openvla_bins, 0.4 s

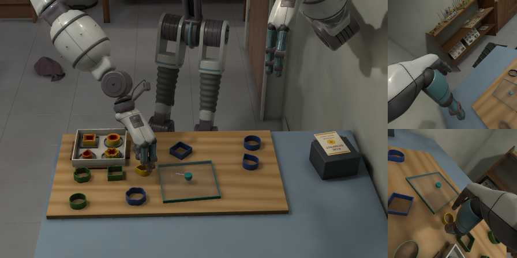R -152 98 1979, -1 81 58, 51 50 -69, 30, tips 21 23 154, 22 93 155, 9 54 92. L 212 -188 1637, -1 81 58, 27 -56 79, 119, tips 21 13 152, 30 -130 154, 6 -130 154. Base. Camera 2077, 1 -81 -58

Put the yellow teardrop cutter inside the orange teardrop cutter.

128 138 135 128 127 127 64 128 128 128 128 128 128 128 128 128 128 128 128 128 128 128 255 128 128 128 128 128 128 128 128 128 128 128 128
